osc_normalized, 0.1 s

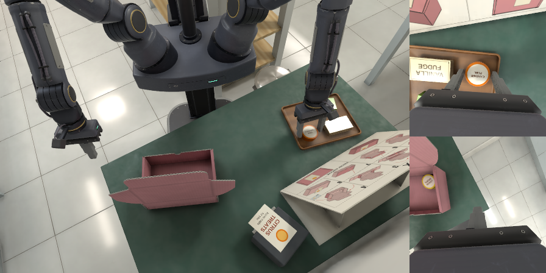R 441 -345 163, 26 -1 -97, -3 -100 0, 0. L 397 374 30, 26 4 -96, 15 -99 0, 65. Base. Camera 835 21 886, -48 -2 -87, 11 99 -8

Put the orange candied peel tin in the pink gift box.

[0.000, 0.000, 0.000, 0.000, 0.000, 0.000, 1.00, 0.000, 0.000, 0.000, 0.000, 0.000, 0.000, -0.14, 0.000, 0.000, 0.000]
